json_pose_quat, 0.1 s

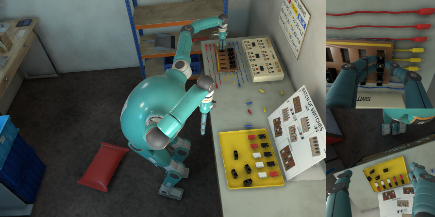R 320 -190 1153, 0 0 -100, 0 100 0, 126, tips 0 -75 146, 12 74 147, -12 74 147. L 260 760 878, 1 -2 -100, -22 98 -2, 15, tips 0 16 145, 12 -16 147, -12 -16 146. Base. Camera 484 -1022 2188, -28 62 -74, 95 28 -12
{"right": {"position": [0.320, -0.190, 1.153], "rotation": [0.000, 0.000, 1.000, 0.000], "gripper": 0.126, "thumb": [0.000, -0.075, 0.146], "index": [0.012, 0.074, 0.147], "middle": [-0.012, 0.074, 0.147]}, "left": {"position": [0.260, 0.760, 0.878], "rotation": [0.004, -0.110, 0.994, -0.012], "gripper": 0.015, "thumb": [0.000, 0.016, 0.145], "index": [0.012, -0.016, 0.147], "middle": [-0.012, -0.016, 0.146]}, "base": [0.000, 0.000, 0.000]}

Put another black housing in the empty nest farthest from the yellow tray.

{"left": {"gripper": 0.000, "thumb": [0.000, 0.012, 0.144], "index": [0.012, -0.012, 0.146], "middle": [-0.012, -0.012, 0.145]}}
